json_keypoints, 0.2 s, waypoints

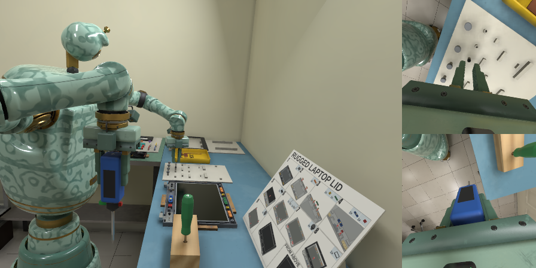R 363 -363 247, 0 0 -100, 100 1 0, 42. L 409 384 59, 0 2 -100, 93 38 0, 17. Base. Camera 572 -924 488, -3 98 -21, 100 5 7
{"right": {"points": [362.2, -362.6, 367.4, 331.8, -363.4, 247.3, 393.7, -362.8, 247.6]}, "left": {"points": [409.7, 381.3, 178.6, 426.5, 390.7, 58.7, 392.1, 376.7, 58.5]}, "base": [0.0, 0.0, 0.000]}

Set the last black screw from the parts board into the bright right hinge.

{"right": {"points": [362.7, -362.7, 368.1, 337.3, -363.5, 248.0, 389.2, -363.0, 248.2]}, "left": {"points": [408.8, 382.4, 170.9, 425.8, 390.9, 51.0, 391.3, 377.1, 50.9]}}
